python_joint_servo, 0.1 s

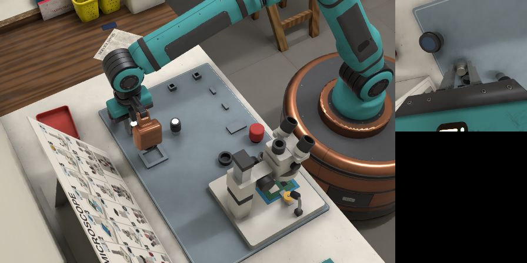R joints 7 23 84 0 72 -96, 872 -97 34, 0 0 -100, -100 2 0, 29. Camera 1164 743 1183, -30 -51 -80, -85 53 -2
arm.servo_j([0.120, 0.410, 1.472, 0.005, 1.259, -1.670])
arm.gripper.move(0.029)

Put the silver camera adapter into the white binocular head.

arm.servo_j([0.121, 0.403, 1.457, 0.005, 1.280, -1.671])
arm.gripper.move(0.000)
